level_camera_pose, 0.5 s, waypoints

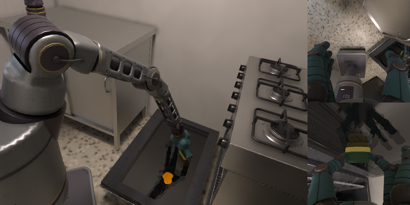R 325 1167 1026, 36 92 15, -35 -1 94, 72, tips 0 -54 232, 37 154 215, 0 46 235, -37 154 215. L -554 534 1083, 0 100 0, 94 0 34, 202, tips 0 120 232, 37 -117 234, 0 -117 234, -37 -117 234. Camera 1386, 5 58 81, 100 -8 0
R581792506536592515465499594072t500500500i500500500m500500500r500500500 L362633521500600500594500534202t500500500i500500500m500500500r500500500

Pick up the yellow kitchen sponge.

R580785505536592514467499594059t500502499i500507495m500495499r500505495
